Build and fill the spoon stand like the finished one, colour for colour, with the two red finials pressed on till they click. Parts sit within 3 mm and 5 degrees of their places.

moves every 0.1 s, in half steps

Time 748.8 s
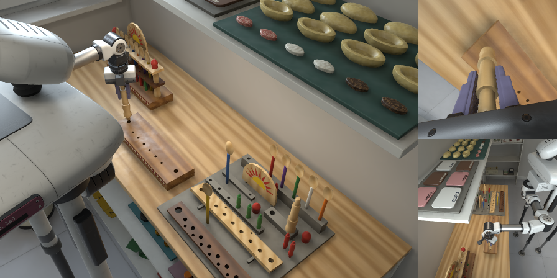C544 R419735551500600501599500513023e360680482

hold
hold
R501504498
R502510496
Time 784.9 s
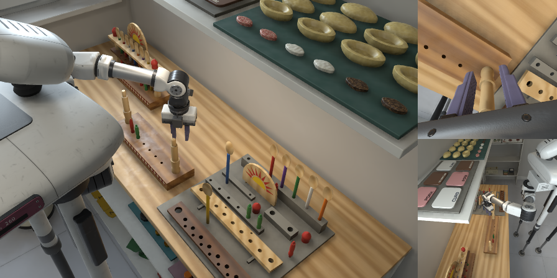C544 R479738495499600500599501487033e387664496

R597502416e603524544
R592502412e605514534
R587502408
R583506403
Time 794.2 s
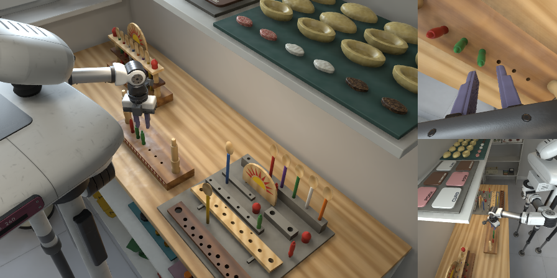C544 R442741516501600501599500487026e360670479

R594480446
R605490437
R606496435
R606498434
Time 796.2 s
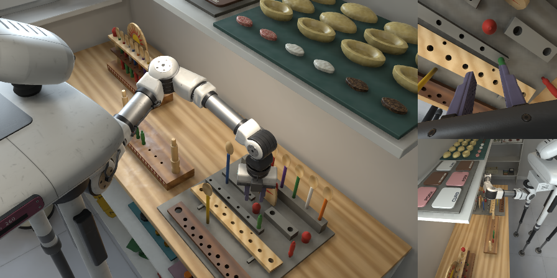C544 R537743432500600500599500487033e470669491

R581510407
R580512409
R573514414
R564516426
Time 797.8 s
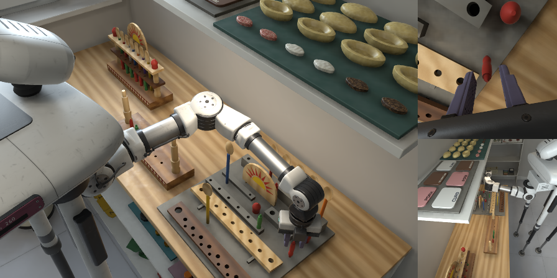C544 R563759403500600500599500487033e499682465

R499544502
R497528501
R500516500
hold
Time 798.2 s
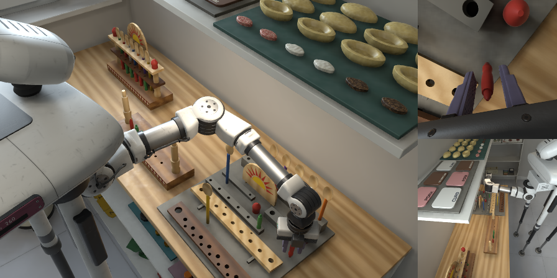C544 R562765403501600500599499487033e499685465

R500502500
R500500500500500500467
hold
hold
hold
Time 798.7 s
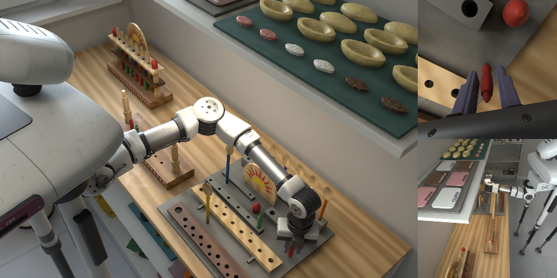C544 R563766403501600500599499487018e499686465

hold
hold
hold
hold
R500480500
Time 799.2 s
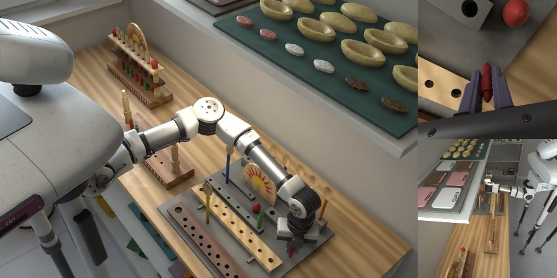C544 R563765403501600500599499487014e499686465

R495458502
R476442514
R455438526
R429442545
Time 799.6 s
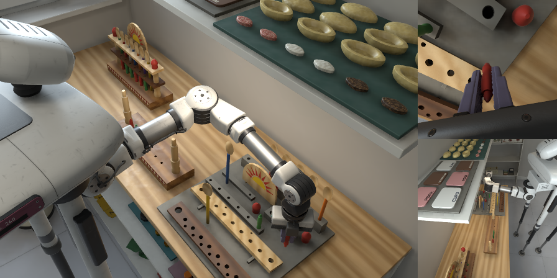C544 R556753407501600500599499487014e495679470

R409454558
R399464569
R401472574
R410478585
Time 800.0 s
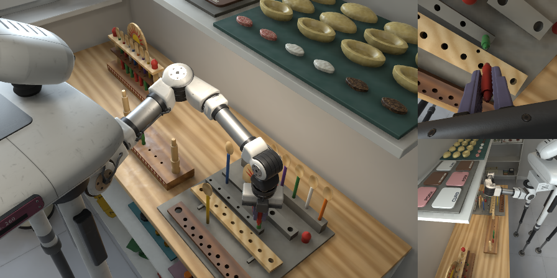C544 R536746421501600500599499487014e478671486

R418484595
R424486602
R426488603
R426490601
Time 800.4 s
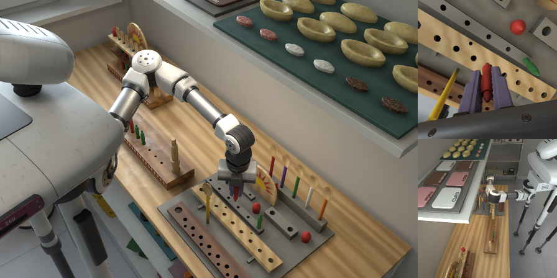C544 R519743442501600500599499487014e454667499

R425492600
R425494600
R424494602
R426496603
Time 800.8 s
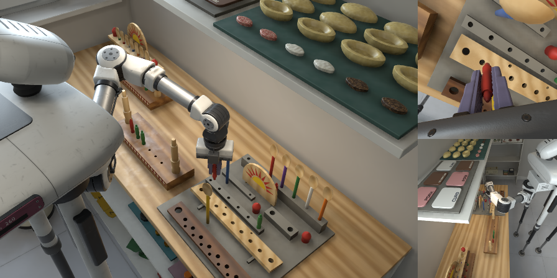C544 R503742463501600500599499487014e427667505

R428498602
R430500602
R429504604
R425510600
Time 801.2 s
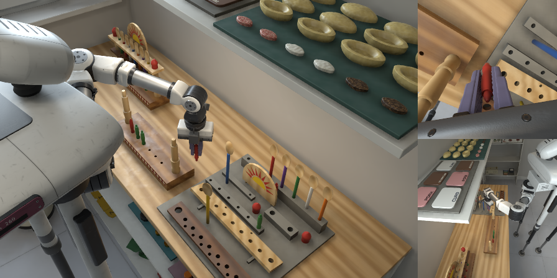C544 R488742484501600500599499487014e402669503

R417516592
R406520578
R396524565
R391528557
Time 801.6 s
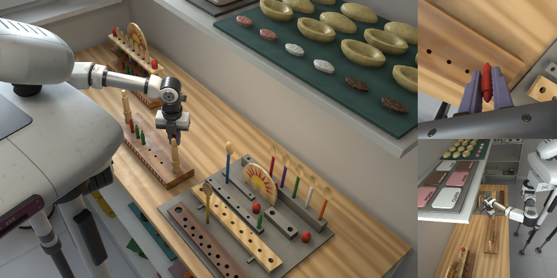C544 R468747500501600500599499487014e380673495

R393530553501500503500
R403530544
R420528537
R440524526
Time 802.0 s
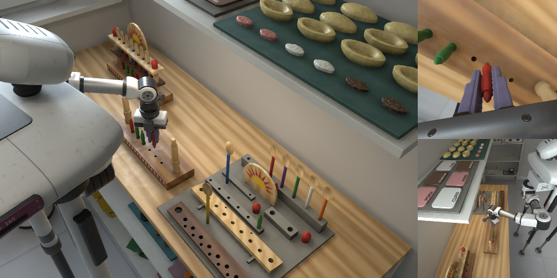C544 R448753509500600500599500487014e364676485

R459522519
R481514509
R494504504
hold
hold
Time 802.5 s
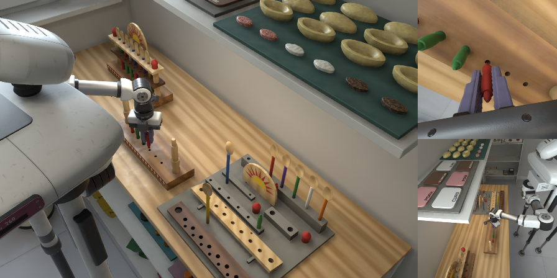C544 R445755510500600500599500487014e361677482

R501506498501500498500
R501512498
R501514498
R502512501
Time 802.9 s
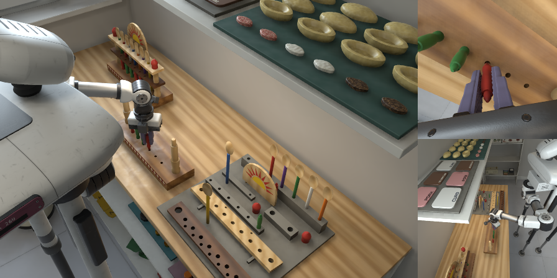C544 R445757510501600501599499487014e360678482

R502514501
R500516500
R500518500
R500516500
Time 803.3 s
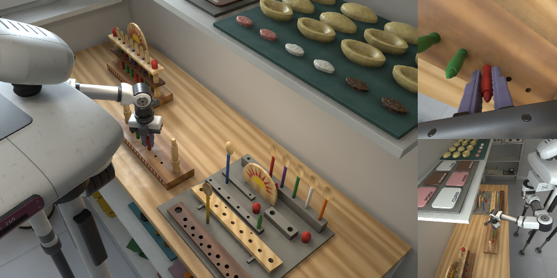C544 R445760510501600501599499487014e361680483

R500510500
hold
hold
R500500500500500500512
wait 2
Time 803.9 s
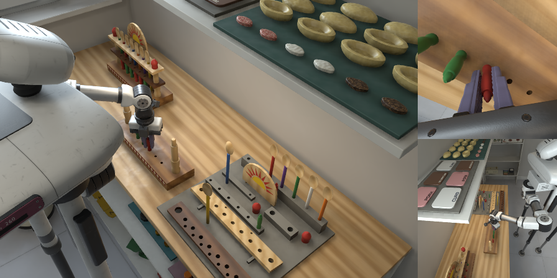C544 R445761510501600501599499487014e361680483

hold
hold
hold
R500496500
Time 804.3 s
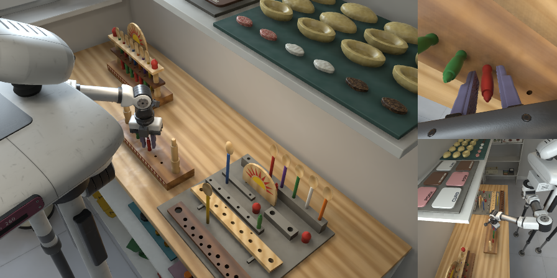C544 R445761510501600501599499487026e361680483

R500480500
R500460500
R500442500
R501432498
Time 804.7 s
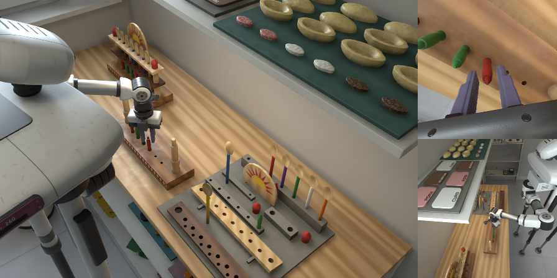C544 R445752510501600501599499487026e360676482

R511432494
R527440488500500500507
R555452474
R581464462
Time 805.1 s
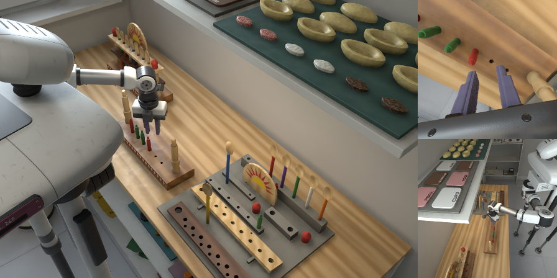C544 R453740506501600501599499487026e364670483

R600480453
R608490450
R610498446
R608500441
